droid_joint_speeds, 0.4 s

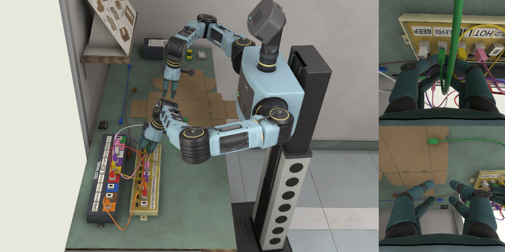R joints 85 71 -76 135 88 -95 -20, 376 -232 184, 15 -1 -99, 11 99 0, 28, tips 19 -22 131, 19 22 131, -19 22 131, -19 -22 131. L joints 88 16 -104 99 61 -71 -5, 493 -17 67, 40 -6 -91, 10 100 -2, 5, tips 18 10 129, 19 -11 130, -19 -5 128, -19 4 128. Torso joints 689. Base. Camera 503 1174 1173, -12 -76 -64, -99 13 4

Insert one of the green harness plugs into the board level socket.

[0.00, -0.01, 0.00, -0.01, 0.00, 0.00, 0.00, 0.75, 0.000, 0.000, 0.000, 0.000, 0.000, 0.000, 0.000, 0.000, 0.000, 0.000, 0.000, 0.000, -0.01, -0.01, 0.00, -0.02, 0.00, 0.01, -0.01, 1.00, 0.000, 0.000, 0.000, 0.000, 0.000, 0.000, 0.000, 0.000, 0.000, 0.000, 0.000, 0.000, -0.001, 0.000, 0.000, 0.000]
